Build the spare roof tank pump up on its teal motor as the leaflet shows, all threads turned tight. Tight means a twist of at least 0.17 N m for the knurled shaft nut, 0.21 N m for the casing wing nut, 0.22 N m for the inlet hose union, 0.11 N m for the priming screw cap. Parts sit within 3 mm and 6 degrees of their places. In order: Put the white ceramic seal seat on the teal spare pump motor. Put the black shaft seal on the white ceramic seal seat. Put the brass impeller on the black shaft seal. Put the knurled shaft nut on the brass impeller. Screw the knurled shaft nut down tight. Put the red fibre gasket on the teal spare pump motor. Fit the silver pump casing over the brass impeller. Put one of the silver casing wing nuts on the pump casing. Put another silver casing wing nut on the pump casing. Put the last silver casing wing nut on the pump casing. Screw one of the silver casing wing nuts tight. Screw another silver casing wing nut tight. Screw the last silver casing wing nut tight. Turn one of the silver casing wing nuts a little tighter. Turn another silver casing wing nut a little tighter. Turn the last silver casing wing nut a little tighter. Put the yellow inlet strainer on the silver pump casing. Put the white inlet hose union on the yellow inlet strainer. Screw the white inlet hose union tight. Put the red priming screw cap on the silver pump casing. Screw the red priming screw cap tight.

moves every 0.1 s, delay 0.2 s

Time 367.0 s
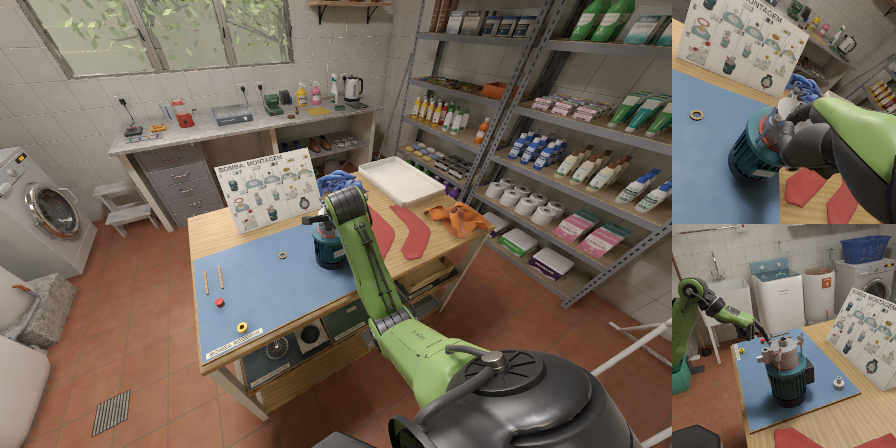C543 R496619370500600504488496599000t533578594i528608622m505540564r490538559e529624303 E473542

R498500494500499500500
R497500494500498500500
R496500495500498500500
R495500496500498500500
R495499497500497500500i501499501
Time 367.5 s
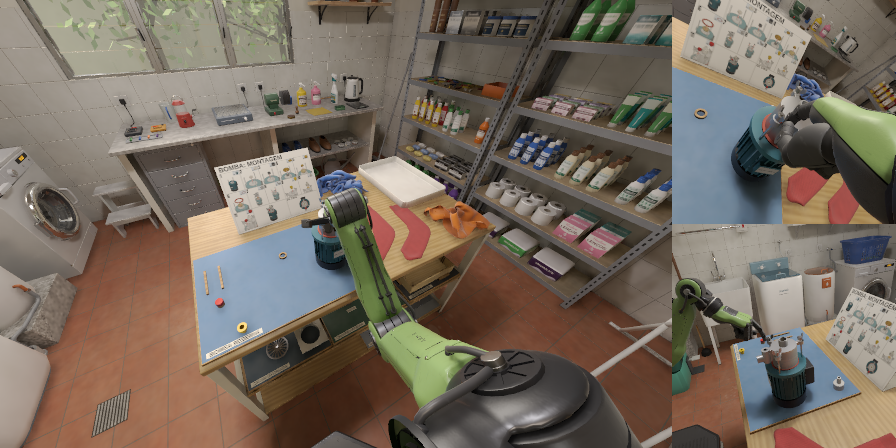C543 R496619368499600503487496599000t533578594i529608622m505540564r490538559e529625302 E473542

R494499498
R494499499500497500500i502500500
R493500500500497500500i502501500
R492500502500497500500i503501499
R492500503i503502499
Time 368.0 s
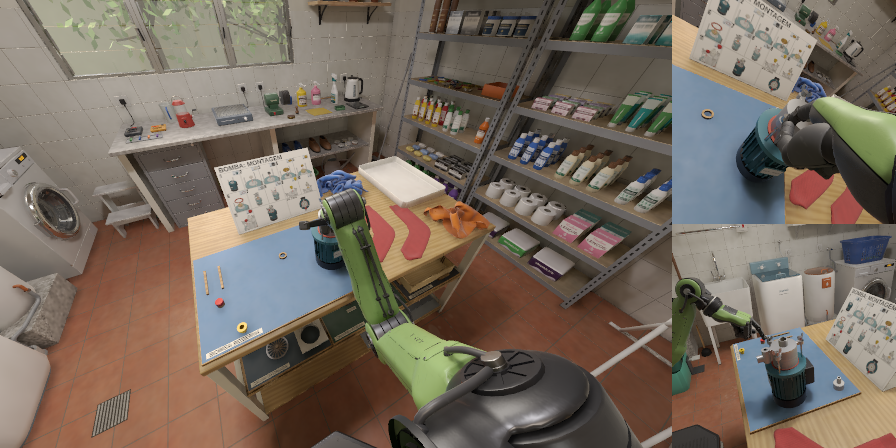C543 R494619367499600503483497599000t533578594i528607622m505540564r490538559e527625301 E473542

R493500503500498500500i503502499
R494500504500498500500i503504499
R495500505i502504498
R496500506
R497500507
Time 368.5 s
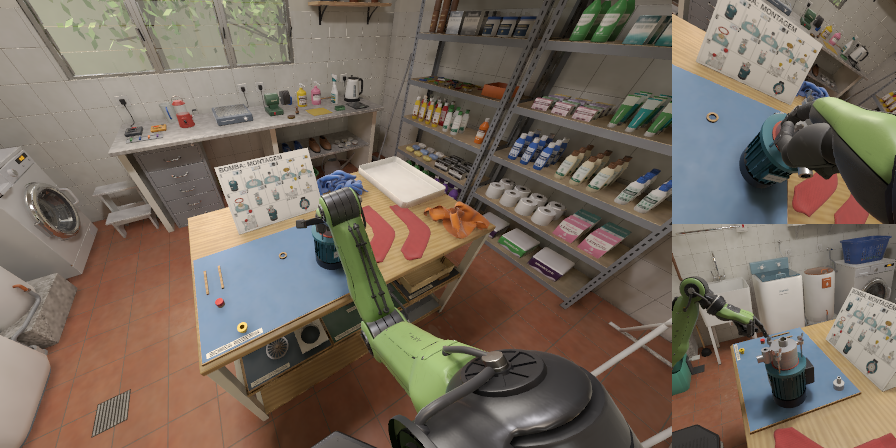C543 R491619369499600503480497598000t533578594i530607623m505540564r490538559e525625302 E473542

R498500507i501506498
R499500507
R501500506500501500500i500506498
R503500505i499505498
R503500505500502500500
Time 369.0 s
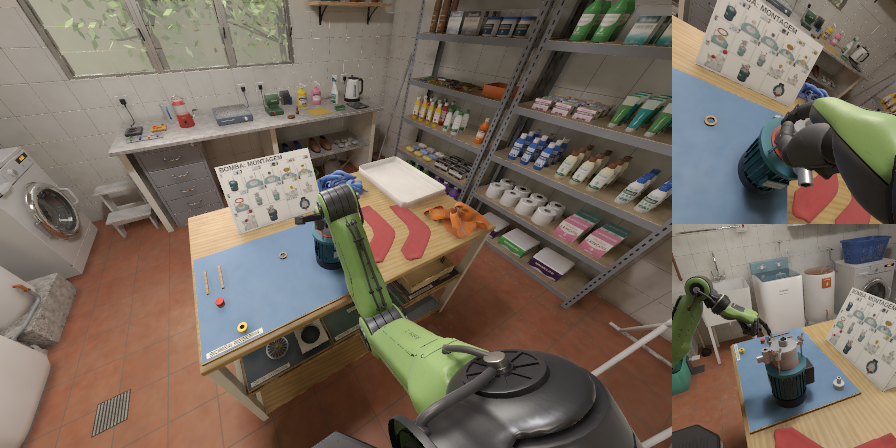C543 R490619372499600503480497598000t533578594i531609622m505540564r490538559e524623303 E473542

R504500505i498505498
R505500504500502500500
R506500503500502500500
R506500501500503500500i497502500
R506500500i497501500
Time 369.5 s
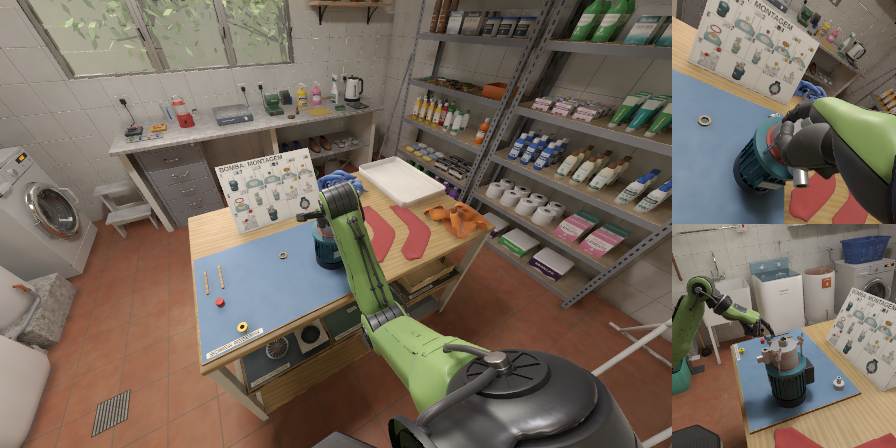C543 R492619373500600503483497598000t533578594i531612620m505540564r490538559e525623304 E473542

R507500499500502500500i497499500
R507500498500503500500i497500500
R507500497i497498501
R506501495500502500500i497497501
R505501494i497496502
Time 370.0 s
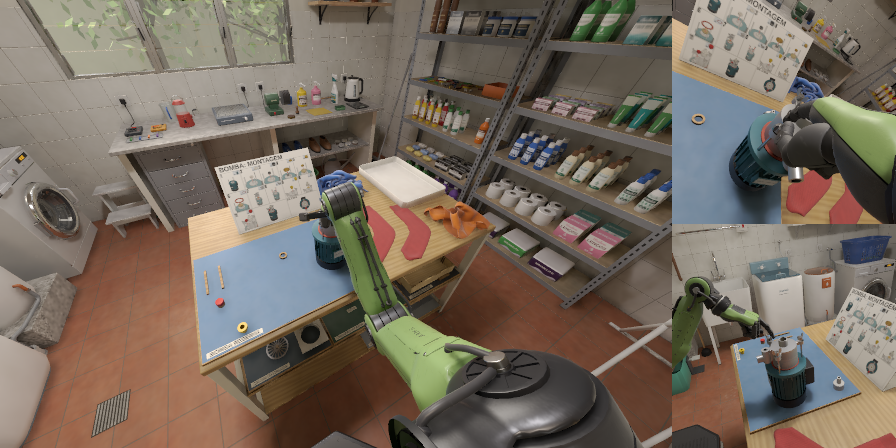C543 R494619373500600503486497599000t533578594i530615619m505540564r490538559e527623304 E473542

R505501494i497495502
R504500493500501500500
R502500493i498493503
R501501493i499493503
R499501493499499500500i500493503
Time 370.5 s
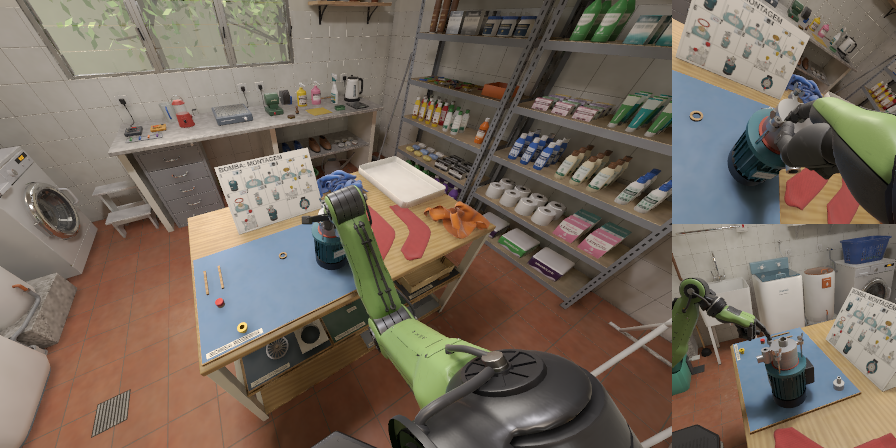C543 R496619370500600504488496599000t533578594i527614620m505540564r490538559e529624303 E473542

R498500494i501493502
R498500496
hold
Ri502499500
Ri503500500
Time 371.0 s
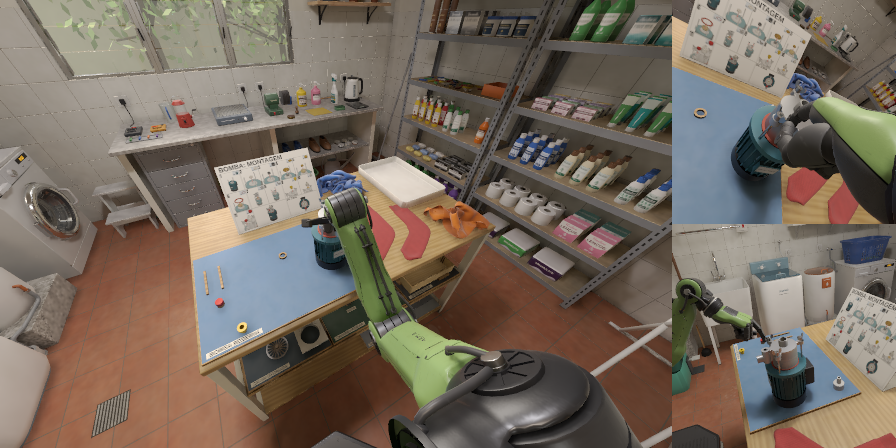C543 R496619368499600503488497599000t533578594i526606623m505540564r490538559e529625302 E473542

Ri504502500
R497500498500498500500i504503499
R496500497i504503499
R494500497500497500500i504503499
R493500498i504504498
R493499500501497500500i504505498
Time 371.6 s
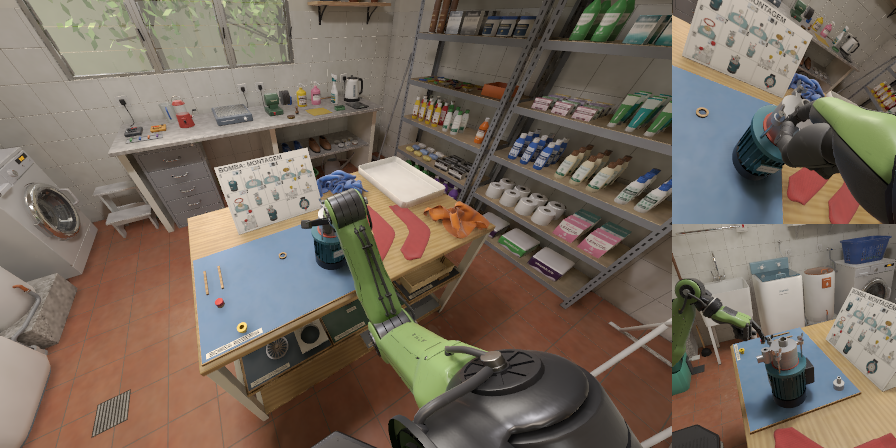C543 R496619367499600503487497599000t533578594i527606623m505540564r490538559e529625301 E473542

R493499501501497500500i503505498
R493499501500497500500
R493499502i502506498
R493499503500498500500
R494499504501498500500
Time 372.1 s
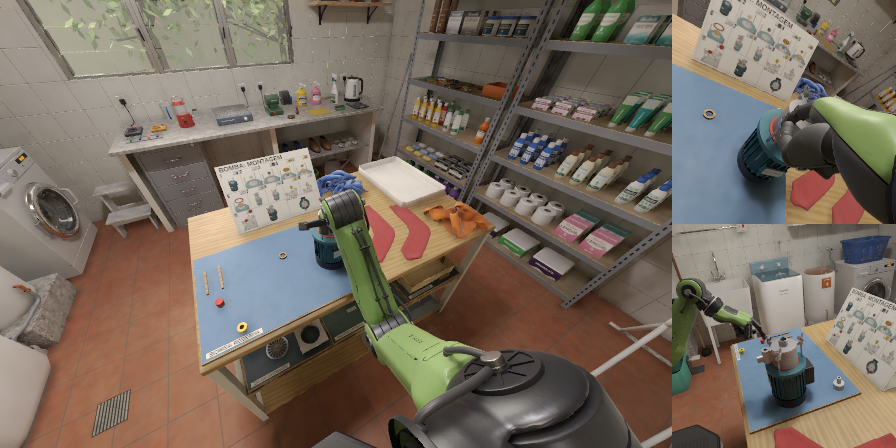C543 R493619367499600503482497598000t533578594i529608622m505540564r490538559e527625301 E473542

R495500505
R496500506500499500500
R496500506
R497500507i501505498
R498500507
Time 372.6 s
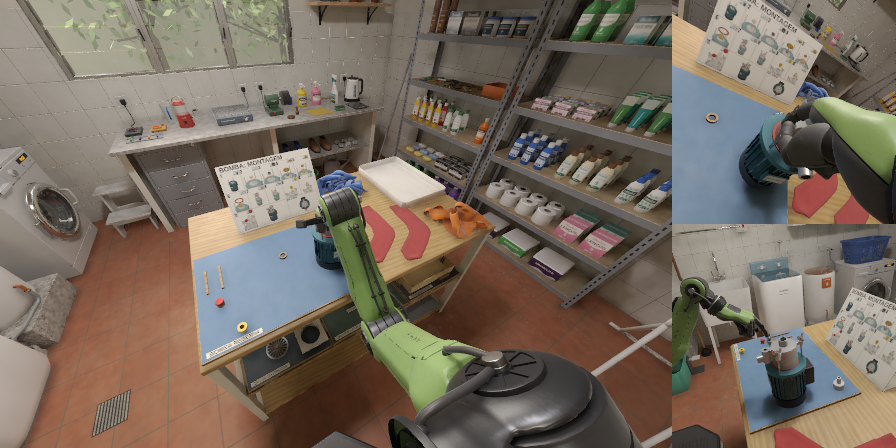C543 R491619369499600503480497598000t533578594i530609622m505540564r490538559e525624302 E473542

R500500506i499505497
R502501506500501500500i499505498
R503500506500502500500i498504498
R504500505500502500500i498502499
R504500504500502500500
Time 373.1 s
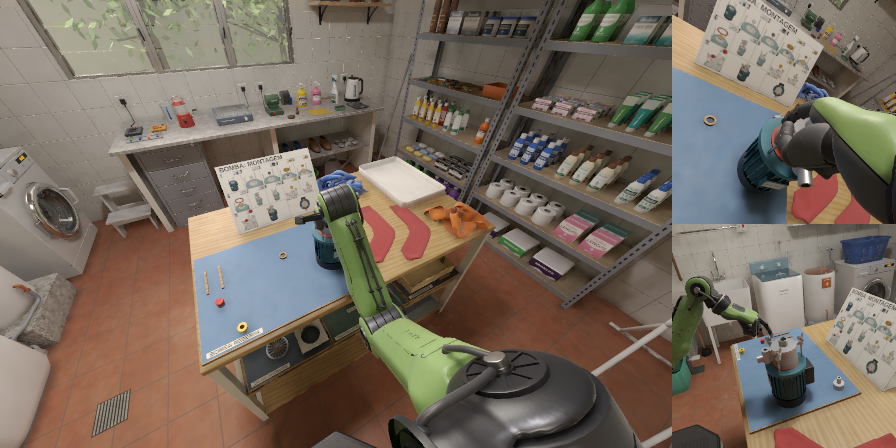C543 R490619372500600503480497598000t533578594i531611620m505540564r490538559e524623304 E473542

R505500502500502500500i497500500
R506500501500503500500
R507500501
R507500500500502500500
R506500498500503500500i497499501
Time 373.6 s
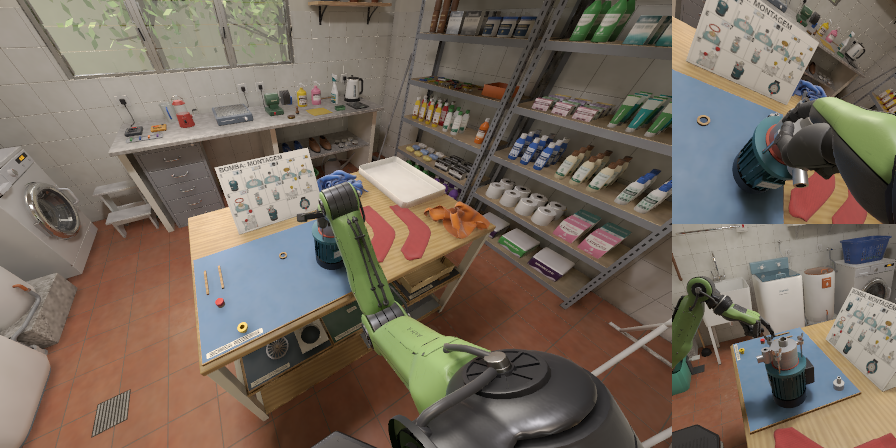C543 R492619374500600503483497599000t533578594i530613620m505540564r490538559e526623304 E473542

R507500497
R507500496500502500500i497497501
R506501495500502500500i497496502
R505501494i497495502
R504501494500501500500
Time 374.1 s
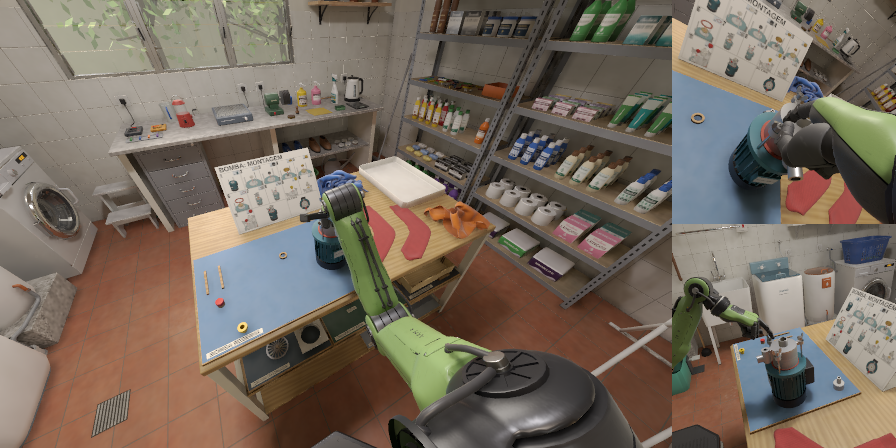C543 R495619373500600504487496599000t533578594i529614620m505540564r490538559e528623304 E473542

R503500493i498493503
R502500493
R500501493i499493503
R499501493499499500500i500494502
R498500493
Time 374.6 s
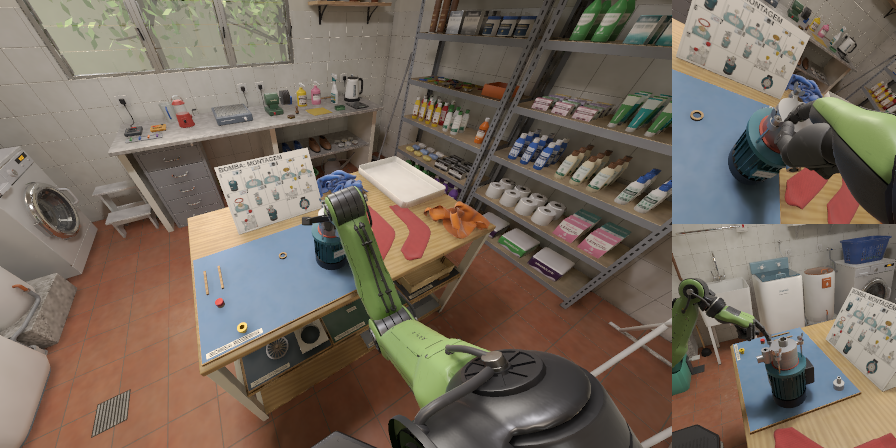C543 R496619370500600504488496599000t533578594i527612621m505540564r490538559e529624302 E473542

R496500495500498500500i501496501
R495500496i502498500
R494500497500498500500i503500500
R495499498500498500500i503501500
Ri504501500
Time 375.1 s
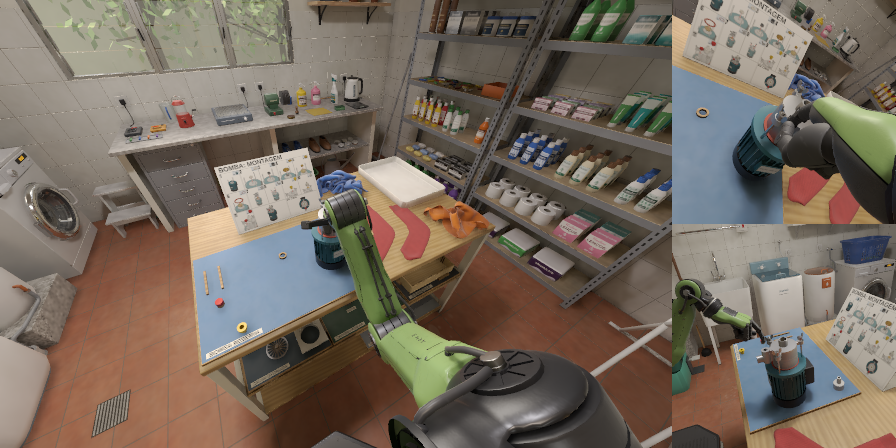C543 R495620367499600503486497599000t533578594i525605623m505540564r490538559e529625301 E473542

Ri504502499
Ri505502499
Ri505503499
Ri506504498
Ri506505498
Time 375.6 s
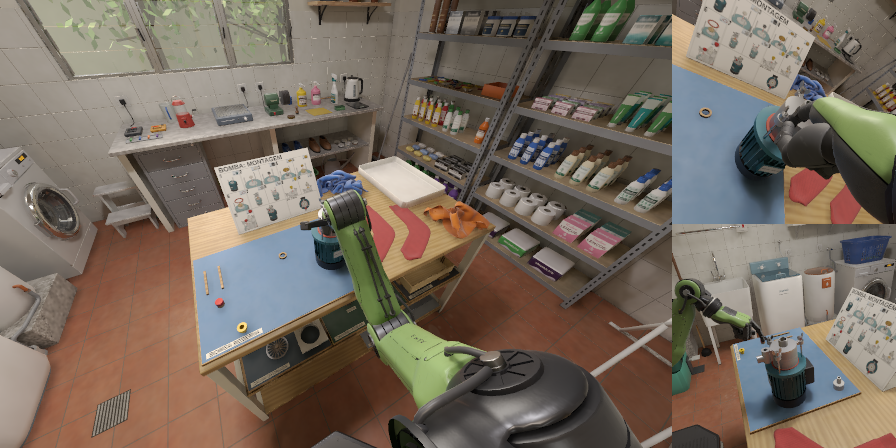C543 R495620367499600503485497599000t533578594i526605623m505540564r490538559e528625301 E473542

R498499501i505506498
R500498501501500500500i504506498
R503496500501501500500i504507497
R502489500i502507497
R501482501500501500500
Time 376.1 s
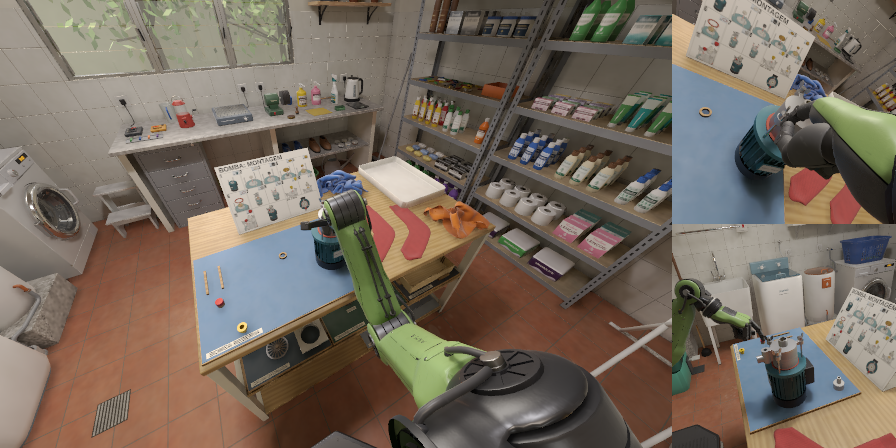C543 R495620367500600503486497599000t533578594i530607623m505540564r490538559e529625301 E473542

R500482512500502500500i498500500
R500487526500503500500i497497501
R500494523
R500498510500501500500i498498501
hold
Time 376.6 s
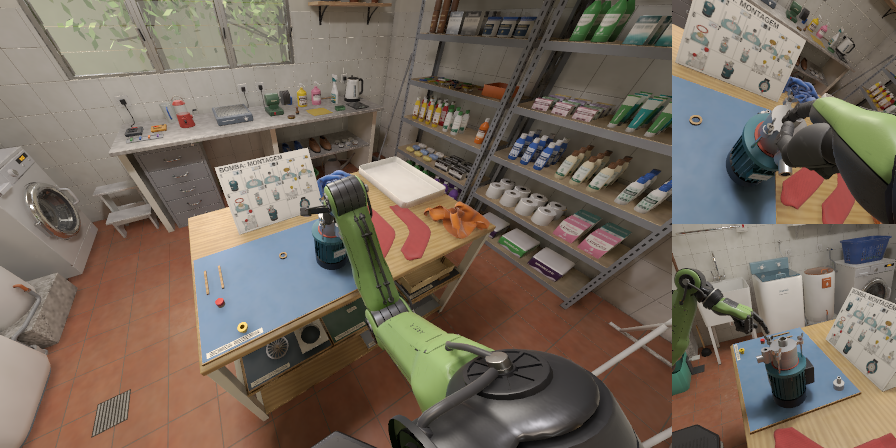C543 R496612372500600504489496599000t533578594i531612620m505540564r490538559e527620308 E473542

hold
hold
hold
R500500501
R499500501
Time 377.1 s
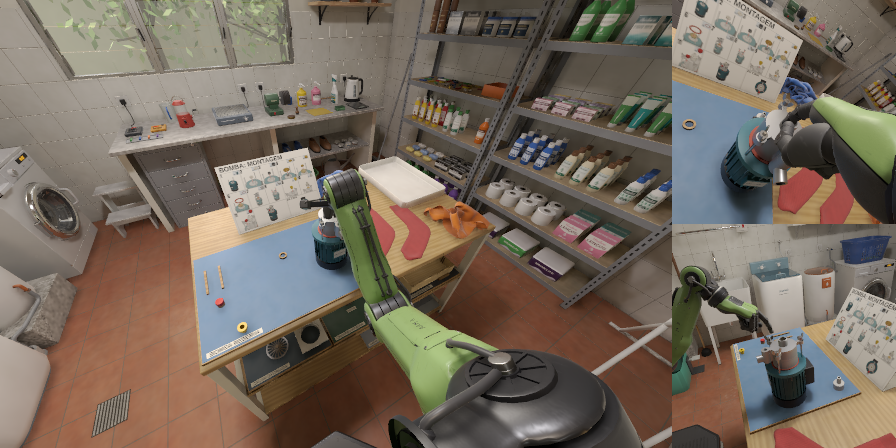C543 R496612374500600504490496599000t533578594i529610621m505540564r490538559e527619309 E473542

hold
hold
hold
R500492506
R500483514500501500500
R499482529500502500500
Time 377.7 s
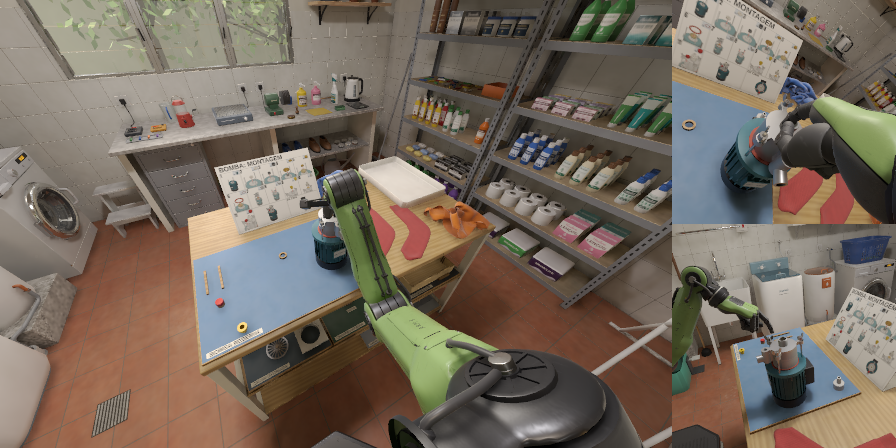C543 R496612375500600504490496599000t533578594i529610621m505540564r490538559e527619309 E473542

R498486541500502500500
R499498547500502500500
R499510545
R499517533
R500517519
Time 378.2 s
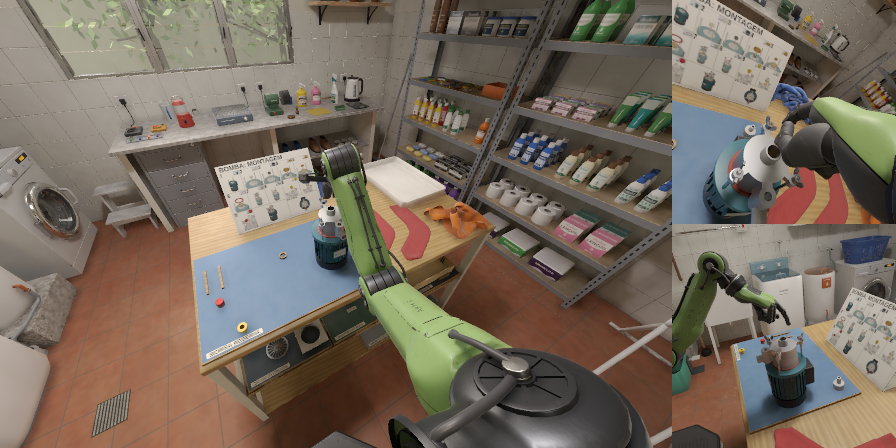C543 R495605391500600503493497600000t533578594i529610621m505540564r490538559e524608319 E473542

R500511507
hold
R500501500
hold
R500502500
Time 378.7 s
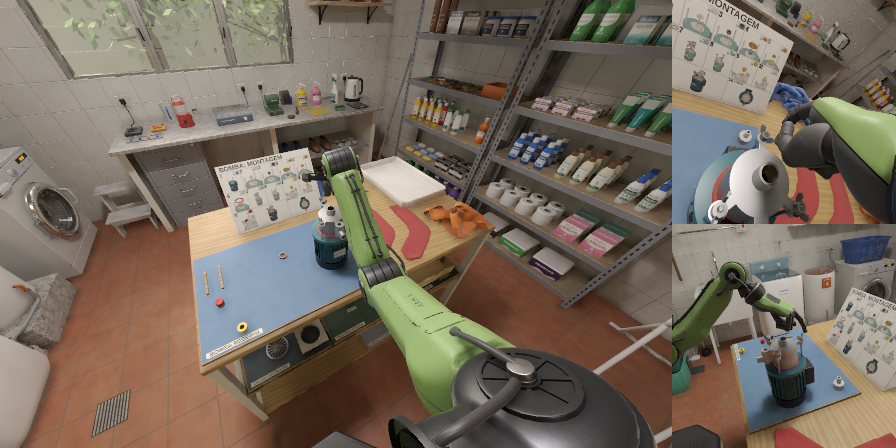C543 R495612401500600503493497600000t533578594i529610621m505540564r490538559e523606321 E473542

R499505497
R498510495
R498514497
R499515499
R500511496
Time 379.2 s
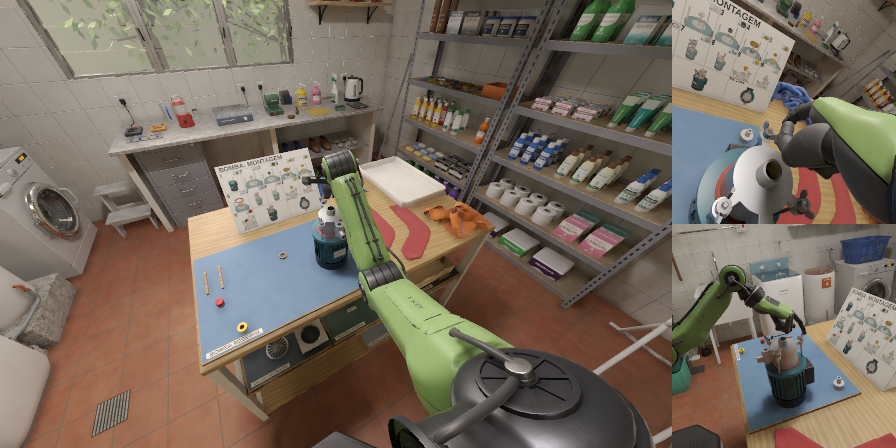C543 R495614400500600503493497600000t533578594i529610621m505540564r490538559e524607319 E473542

R501504493
R502500492
R502499493
R501499494
R500500494
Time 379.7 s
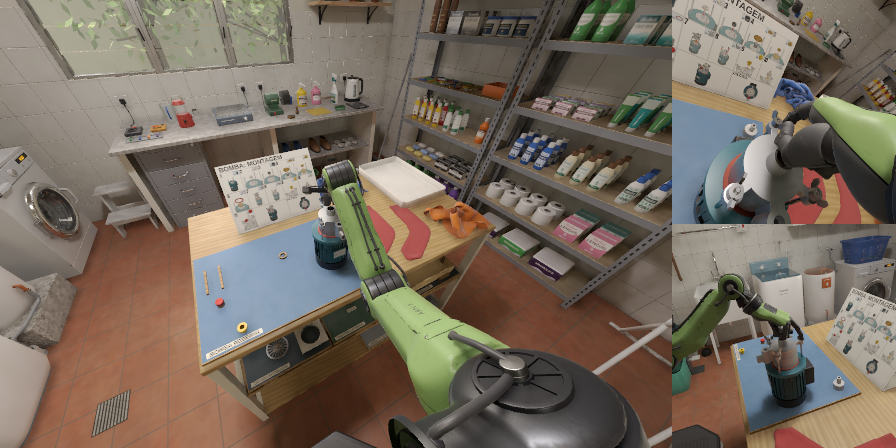C543 R495619398500600504493496600000t533578594i529610621m505540564r490538559e525611316 E473542

R498500494i500498501
R497500494500499500500
R496500494i500495502
R496500494500498500500
R495500496i501494502
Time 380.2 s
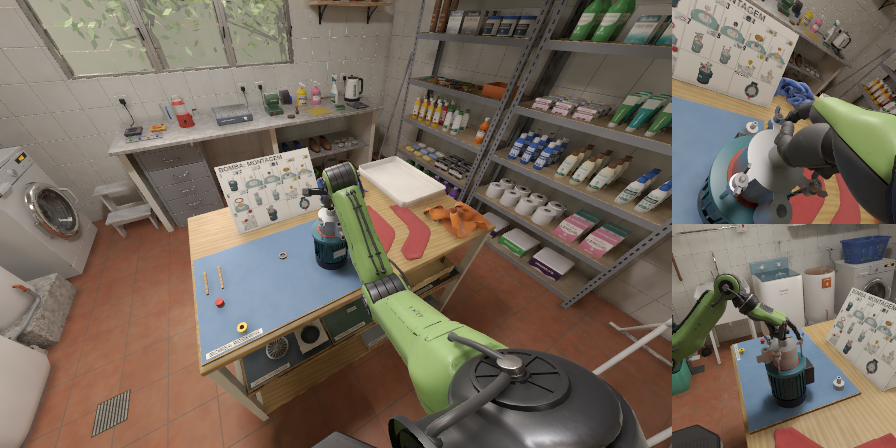C543 R495618395500600504493496600000t533578594i528613620m505540564r490538559e525613315 E473542

R494500497500498500500i502495502
R493500499500498500500
R493500500500497500500
R492500501i503498500
R492500502500498500500
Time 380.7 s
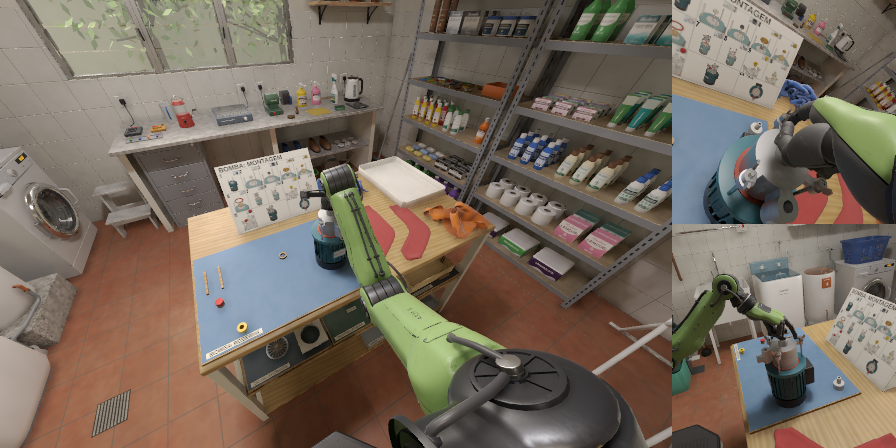C543 R493619393499600504491496599000t533578594i527608622m505540564r490538559e524613314 E473542

R492500503500498500500i504501500
R492500504500498500500i503502499
R493499505500498500500i503503499
R495499505
R497500506500499500500i502505498
